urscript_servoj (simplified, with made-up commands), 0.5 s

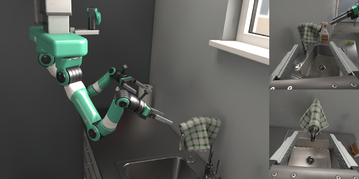R joints 67 34 120 -132 102 -21, 341 -544 385, 87 -17 -47, -19 -98 0, 80. L joints -26 37 97 -125 71 -37, 408 -212 408, 20 -96 -17, -98 -20 0, 80. Torso joints 449. Base. Camera -408 -1464 927, 50 80 -33, 86 -51 6
right: servoj([1.1630, 0.5957, 2.0971, -2.3047, 1.7793, -0.3737])
right: rq_move(0)
left: servoj([-0.4576, 0.6401, 1.6951, -2.1808, 1.2468, -0.6431])
left: rq_move(0)
set_torso([0.449])
set_base([0.000, 0.000, 0.0000])

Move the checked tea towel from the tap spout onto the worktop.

right: servoj([1.0243, 0.5821, 1.8975, -2.4414, 1.5724, -0.4647])
right: rq_move(80)
left: servoj([-0.4577, 0.6396, 1.6946, -2.1805, 1.2461, -0.6442])
